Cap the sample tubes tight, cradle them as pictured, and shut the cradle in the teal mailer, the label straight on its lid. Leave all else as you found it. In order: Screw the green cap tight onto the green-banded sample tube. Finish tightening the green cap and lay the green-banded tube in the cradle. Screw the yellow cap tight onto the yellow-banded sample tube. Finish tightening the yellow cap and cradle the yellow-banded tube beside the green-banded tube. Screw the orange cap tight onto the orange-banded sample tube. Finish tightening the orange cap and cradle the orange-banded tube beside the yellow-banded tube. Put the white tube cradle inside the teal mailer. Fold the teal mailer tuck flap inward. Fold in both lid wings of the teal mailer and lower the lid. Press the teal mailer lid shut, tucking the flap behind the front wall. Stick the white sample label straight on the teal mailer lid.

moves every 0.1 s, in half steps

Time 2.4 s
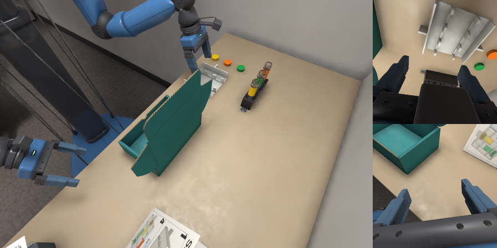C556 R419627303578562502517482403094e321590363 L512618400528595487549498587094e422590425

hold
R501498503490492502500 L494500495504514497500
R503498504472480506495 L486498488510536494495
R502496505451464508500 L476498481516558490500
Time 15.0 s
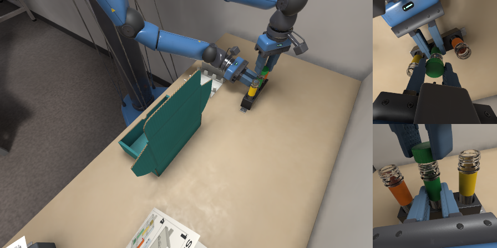C556 R567631385579521442440500420024e448586420 L565614386500600500595500532034e519561452

L499498502500500500500
hold
L500500500
L501500503
L504502505
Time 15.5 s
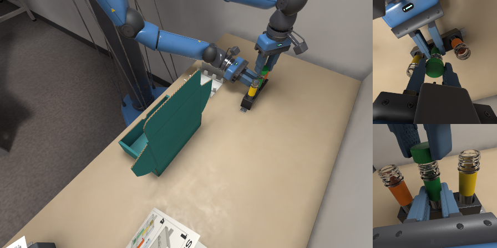C556 R567631385579521442440500420024e448586420 L565614387500600500595500532034e519561452

L503506504
L499508502
L499510502
L500510500
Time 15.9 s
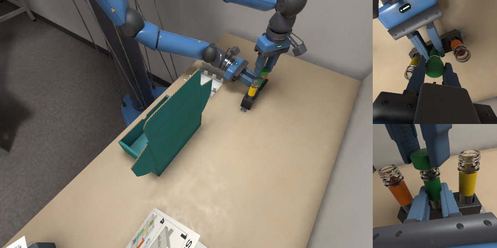C556 R567631385579521442440500420024e448586420 L565616387500600500595500532034e519561453

L500510500
L500508500
hold
hold
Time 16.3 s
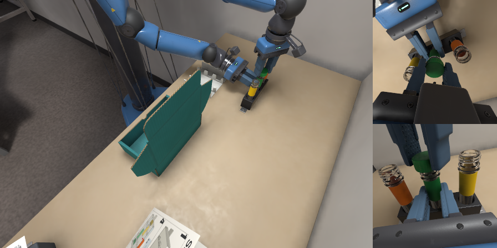C556 R567631385579521442440500420024e448586420 L565617387500600500595500532034e519561452

L500506500500548500500
L500506500500598500500
L500506500500614500500
L500506500500616500500
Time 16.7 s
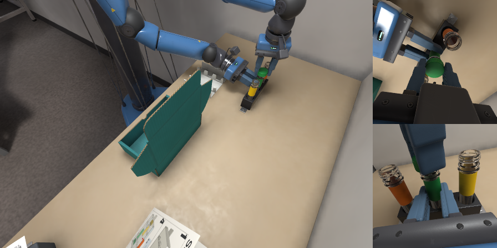C556 R567632385578521442440500420024e448586420 L565617387501600500597499475034e519561452

L499506502500616500500
L497506501502616501500
L497506501502616501500
L499506502501616503500
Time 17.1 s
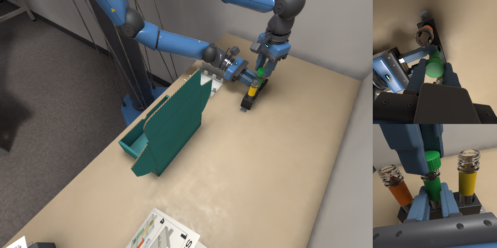C556 R567631385579521442440500420024e448586420 L565617387501600500542499409034e519562452

L499506502501616503500
L499506502502616501500
L497506501502616501500
L497506501502616501500
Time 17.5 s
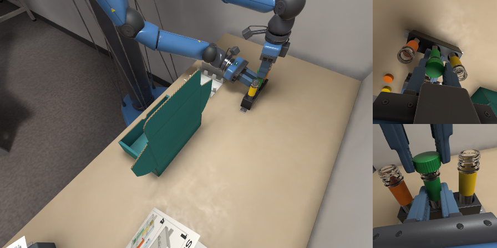C556 R567632385578521442440500420024e448586420 L565617387501600499457500410034e519561453

L498506504502618501500
L498506504502616501500
L498506504502616501500
L498506504502616501500
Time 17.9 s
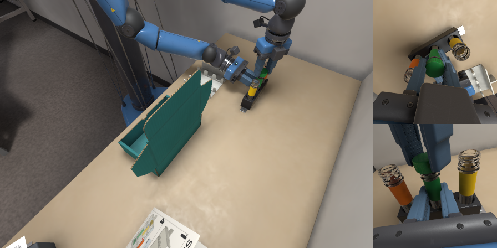C556 R567631385579521442440500420024e448586420 L565618387500600499401500487034e519562453

L498506504502616501500
L499506502502616501500
L499506502502616501500
L499506502500616500500
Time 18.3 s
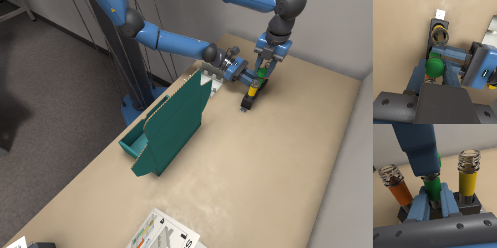C556 R567632385578521442440500420024e448586420 L565618387500600499427500568034e519561452

L500506504500618500500
L501506503501616498500
L501506503501616498500
L499506502500616500500
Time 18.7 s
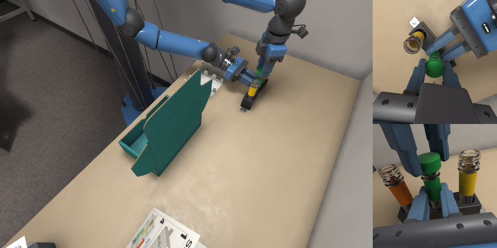C556 R567632385578521442440500420024e448586420 L565618387500600500507500600034e519561452

L501506503500616500500
L501504503500608500510
L500504500500568500508
L500504500500524500500
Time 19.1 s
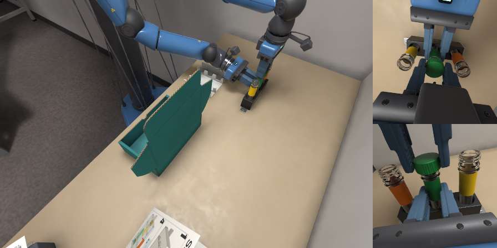C556 R567631385578521442440500420024e448586420 L565618387500600500564500577039e519561452

hold
L500502500500492500500
L500500500500450500500
L500498500500408500500
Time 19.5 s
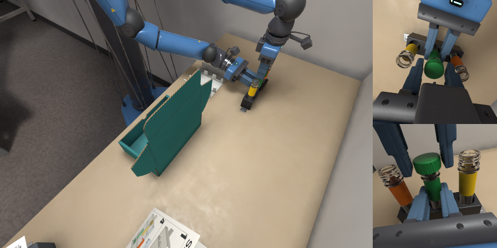C556 R567631385579521442440500420024e448586420 L565619387500600500542500591042e519561452

L500498500500390500500
L499500502500384500500
L500500500500384500500
L500500500500384500500
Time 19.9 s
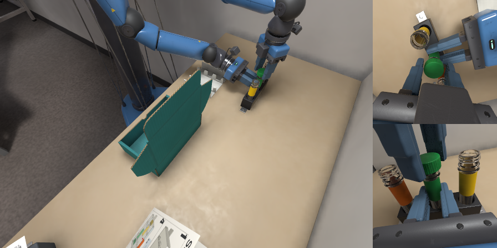C556 R567631385579521442440500420024e448586420 L565619387500600500467500594042e519562453

L500498500500384500500
L500500500502386501500
L500500500502386501500
L500500500500384500500
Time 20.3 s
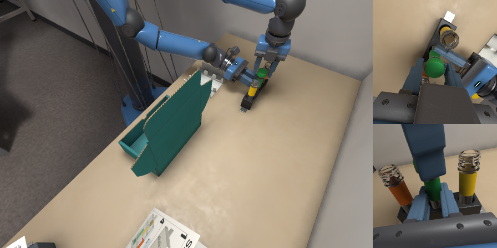C556 R567631385579521442440500420024e448586420 L565619387500600500403500523042e519561452

L498500499500384500500
L498498499500384500500
L500498500500384500500
L499500502500386500500
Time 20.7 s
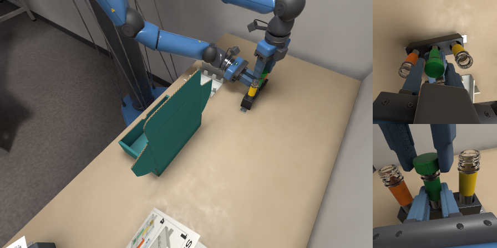C556 R567631385579521442440500420024e448586420 L565618387500600500421500439042e519561453

L499500502500386500500
L500500500500384500500
L500500500500384500500
L500500500500386500500
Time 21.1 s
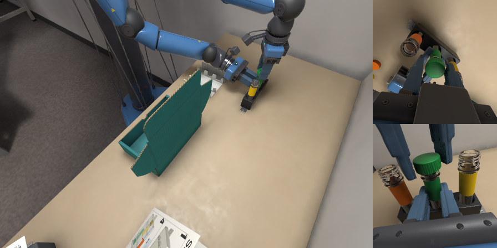C556 R567631385579521442440500420024e448586420 L565619387500600500497500400042e519562453

L500500500500386500500
L500498500500392500482
L500498500500434500500
L500500500500478500500
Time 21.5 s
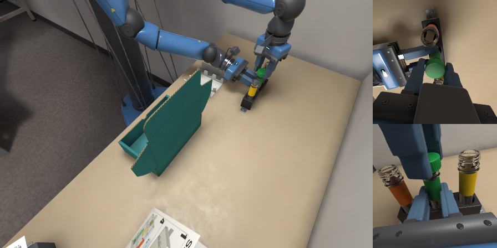C556 R567631385579521442440500420024e448586420 L565618387500600500556500417034e519561452

L500500500
hold
hold
L499500502500508500500
L499500502500550500500
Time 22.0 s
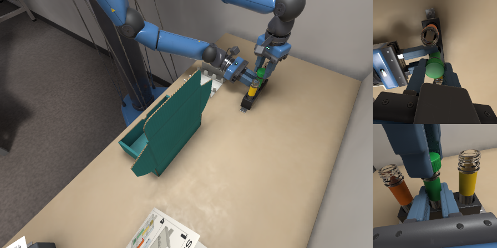C556 R567631385579521442440500420024e448586420 L565618387500600500556500417034e519561452

L499500502500594500500
L500500500500612500500
L500500500500614500500
L500500500500614500500
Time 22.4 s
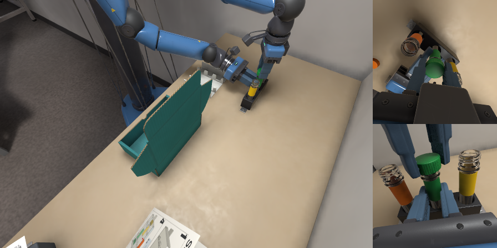C556 R567631385579521442440499420024e448586420 L565619387500600500490500401034e519562453

L500500500500614500500
L499500502500616500500
L499500502500616500500
L499500502502616501500
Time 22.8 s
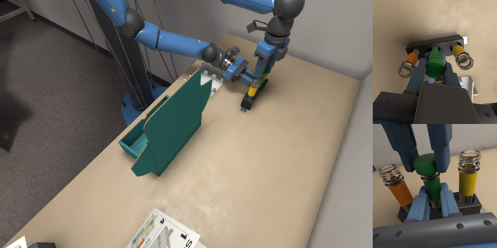C556 R567631385579521442440499420024e448586420 L565619387501600499411500455034e519562453

L499500502502614501500
L497500501502614501500
L497500501501616503500
L499500502501616503500
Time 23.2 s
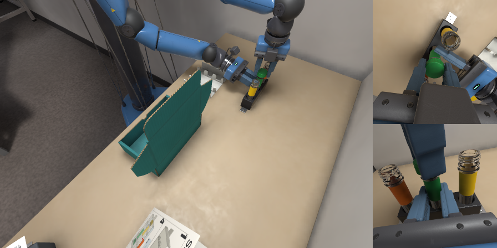C556 R567631385578521442440500420024e447586420 L565619387500600499408501540034e519562453

L499500502502616501500
L499500502502616501500
L499500502502614501500
L499500502502614501500
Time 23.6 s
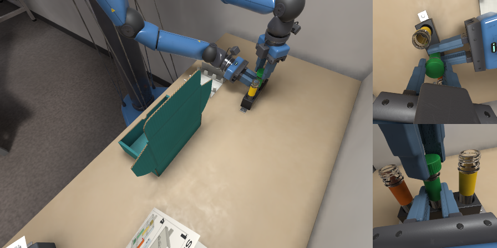C556 R567632385578521442440500420024e448586420 L565619387500600499473501596034e519562453

L499500502502616501500
L499500502502616501500
L499500502503610499500
L499500502501570498500
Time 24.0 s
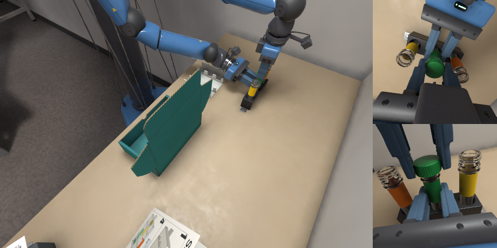C556 R567632385578521440439500421024e449586420 L565619387499600500554500584034e519561452

L499500502501526498500
R496500503500498500500
hold
hold
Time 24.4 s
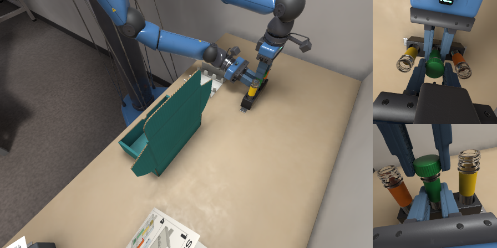C556 R567632385578521441439500420023e448586420 L565619387500600500563500578034e519561453

L501500503500502500510
L501500503500502500508
hold
hold
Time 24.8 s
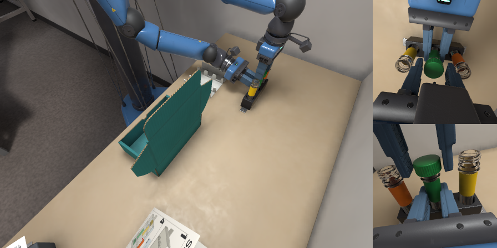C556 R567631385578520441440500420023e448586420 L565619387499600500564501577043e519562453

L498498499501492498500
L498498499500452500500
L498498499500410500500
L500498500500390500500
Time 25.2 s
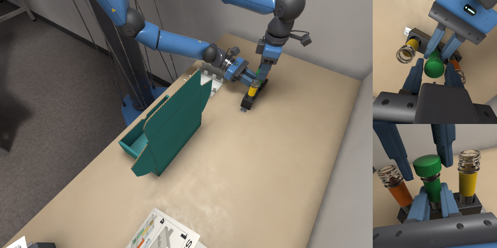C556 R567631385578520441440500420023e448586420 L565619387500600500522500598042e519561453

L498498499500388500500
L499498502500386500500
L499500502500386500500
L500500500500388500500
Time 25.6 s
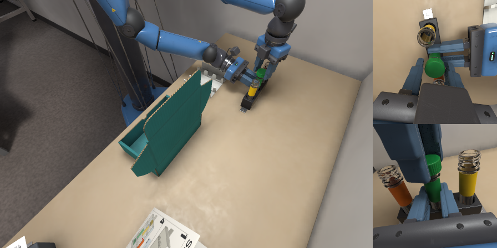C556 R567631385578520441440500420023e448586420 L565619387500600500439500579042e519562453

L498498499500388500500
L498498499500386500500
L499500502500386500500
L499498502500388500500
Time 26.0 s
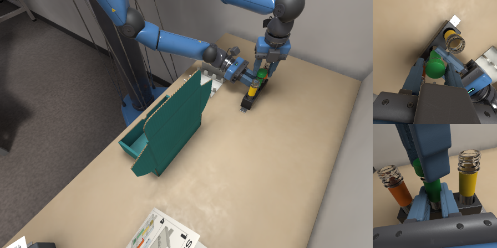C556 R567631385578520441440500420023e448586420 L565619387500600500400500504042e519562453

L499498502500396500482
L498498499500436500500
L498500499500478500500
hold
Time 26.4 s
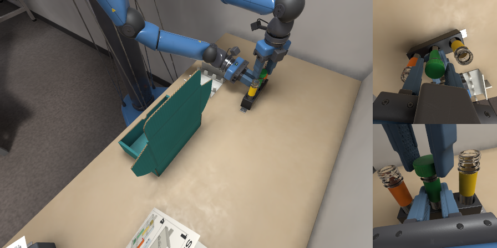C556 R567631385578520441440500420023e448586420 L565619387500600500406500465042e519562453

hold
L499498502
hold
R497500501
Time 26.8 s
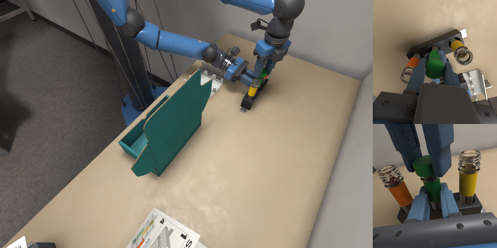C556 R567631385578520441440500420023e448586420 L565619387500600500406500465034e519562453

L499498502500508500500
L499498502500548500500
L499498502500592500500
L499498502500612500500
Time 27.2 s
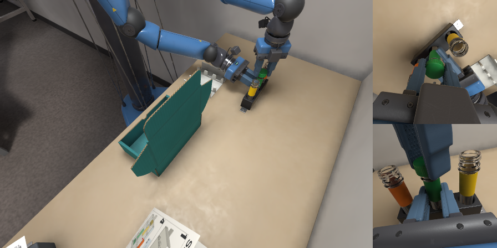C556 R567632385577521440439500421024e449586420 L565619387500600499401500510034e519562453

L499500502502618501500
L502500501502618501500
L499498502502618501500
L499498502500616500500
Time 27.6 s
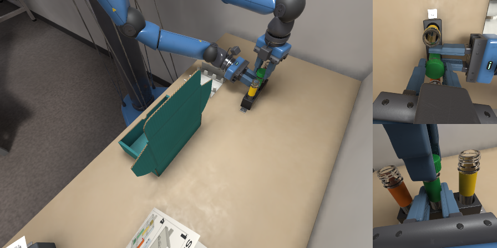C556 R567631385577521440439500421024e449586420 L565619387500600500444500583034e519561452

L501500503500616500500
L499500502500616500500
L500498500500616500500
L499500502500618500500
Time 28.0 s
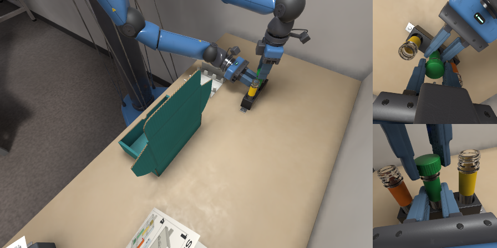C556 R567632385578521441439500421024e448586420 L565619387500600500527500596034e519561452

L502500501500608500500
L501500503501568498500
L496500503502526501500
hold
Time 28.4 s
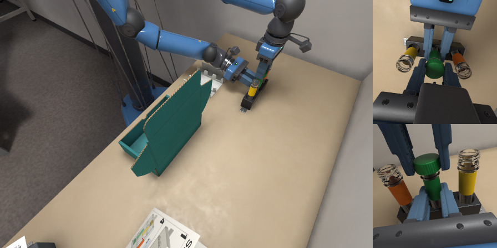C556 R567632385578521441439500420024e448586420 L565619387500600500563500577034e519561452

L499500502
L499500502500502500510
L499500502500502500508
hold
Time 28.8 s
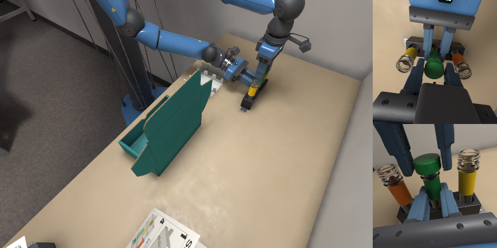C556 R567632385578521441439500420023e448586420 L565619387500600499564501577039e519562453

hold
L500498500502492501500
L500498500502452501500
L500498500500408500500
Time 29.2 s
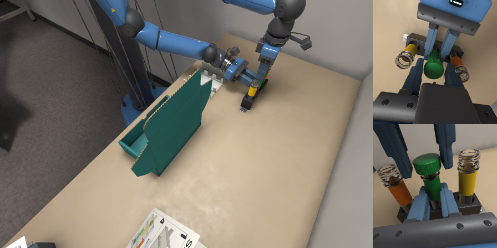C556 R567632385578521441440500420023e448586420 L565619387499600500542500591042e519561452

L500500500500390500500
L500500500500388500500
L500498500501386498500
L498498499500386500500
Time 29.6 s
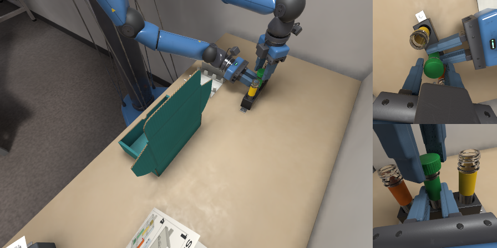C556 R567632385578521441440500420023e448586420 L565619387500600500468500595042e519561452

L498500499500388500500
L500500500500386500500
L500498500500386500500
L499500502500388500500
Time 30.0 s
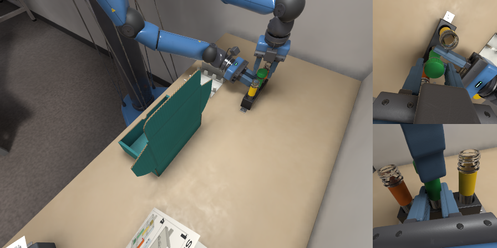C556 R567632385578521441440500420023e448586420 L565619387500600500403500526042e519562453

L499500502500388500500
L500500500500394500482
L500500500500434500500
hold
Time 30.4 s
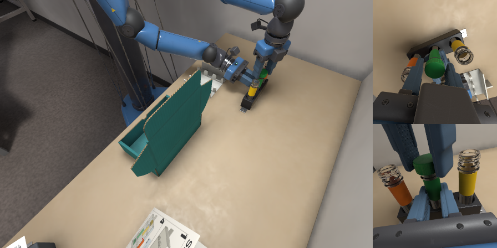C556 R567632385578521441440500420023e448586420 L565619387500600500406500465042e519562453

hold
hold
hold
L500498500500508500500
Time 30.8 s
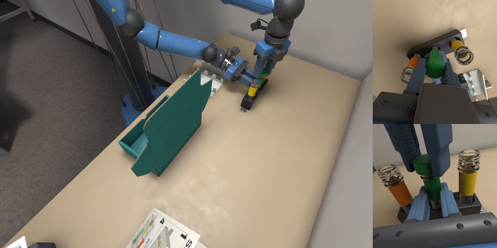C556 R567632385578521441440500420023e448586420 L565619387500600500406500466034e519562453

L500498500500548500500
L499498502500592500500
L499500502500612500500
L497500501502616501500
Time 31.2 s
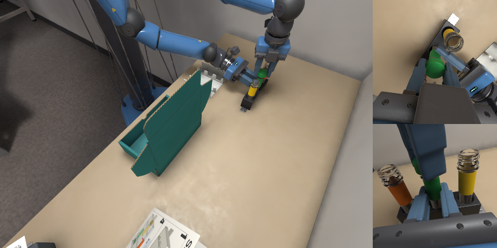C556 R566632385578521440439500421024e448586420 L565619387500600499402500521034e519562453

L498498499502616501500
L498500499500618500500
L497500501499616502500
L499498502500616500500
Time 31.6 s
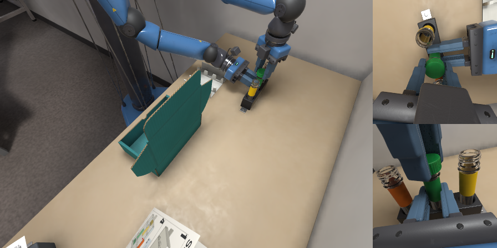C556 R567632385578521441439501421024e449586420 L565619387500600500453500588034e519561453

L497500501500618500500
L497500501500616500500
L499500502500616500500
L499500502502608501500
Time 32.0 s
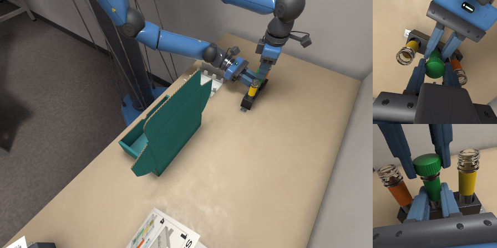C556 R567632385578521440439500421024e448586420 L565619387499600500546500589034e519561453

L499500502501568498500
L499500502500526500500
hold
hold
L499500502500502500510
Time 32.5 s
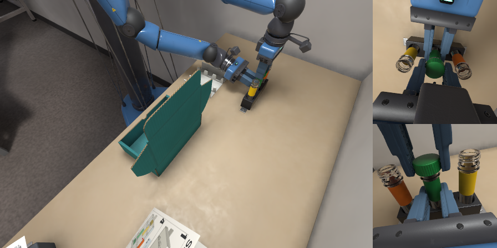C556 R567632385578521441439500421024e448586420 L565619387500600500563500578034e519561453

L499500502501504498508
hold
L500500500502502501500
L500498500500492500500
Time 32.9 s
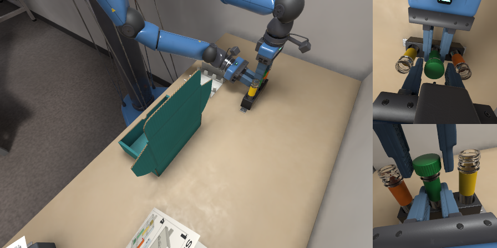C556 R567632385578521441440500420023e448586420 L565620387500600500564500577043e519561452

L500498500500452500500
L500500500500410500500
L500498500500392500500
L500498500500388500500
